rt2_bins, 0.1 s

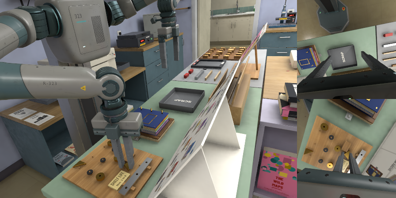R 560 -351 24, 0 0 -100, 94 35 0, 20. L 459 166 191, 0 1 -100, 0 100 1, 121. Camera 891 -651 431, -53 73 -42, 83 54 -11

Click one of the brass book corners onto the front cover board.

0 128 129 136 128 129 130 255 128 128 128 128 128 128 14
